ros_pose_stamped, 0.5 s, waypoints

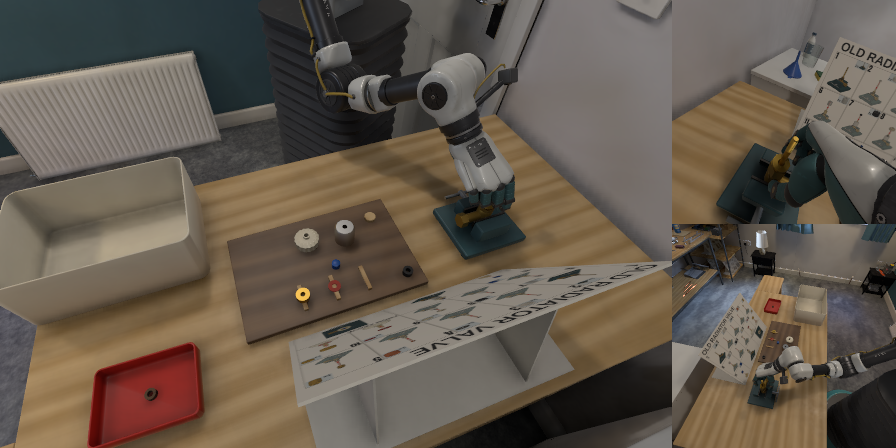R 625 -299 101, 19 28 -94, 88 -48 3, 27, tips 15 18 125, 15 76 125, 6 44 74, -10 40 65, -21 39 59. Base. Camera 696 -821 584, -41 46 -79, 76 65 -1
pose: {position: {x: 0.6248, y: -0.2993, z: 0.1014}, orientation: {x: -0.845, y: -0.507, z: -0.155, w: 0.074}}
gripper: {position: 0.0266}
thumb: {thumb_x: 0.0148, thumb_y: 0.0180, thumb_z: 0.1246}
index: {index_x: 0.0150, index_y: 0.0757, index_z: 0.1253}
middle: {middle_x: 0.0063, middle_y: 0.0435, middle_z: 0.0737}
ring: {ring_x: -0.0098, ring_y: 0.0403, ring_z: 0.0652}
little: {little_x: -0.0213, little_y: 0.0389, little_z: 0.0587}
base: {forward: 0.0000, left: 0.0000, turn_left: 0.000}

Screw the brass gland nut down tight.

pose: {position: {x: 0.6252, y: -0.2989, z: 0.1035}, orientation: {x: -0.800, y: -0.574, z: -0.152, w: 0.086}}
gripper: {position: 0.0262}
thumb: {thumb_x: 0.0150, thumb_y: 0.0183, thumb_z: 0.1248}
index: {index_x: 0.0150, index_y: 0.0763, index_z: 0.1251}
middle: {middle_x: 0.0066, middle_y: 0.0437, middle_z: 0.0743}
ring: {ring_x: -0.0099, ring_y: 0.0403, ring_z: 0.0654}
little: {little_x: -0.0212, little_y: 0.0390, little_z: 0.0598}
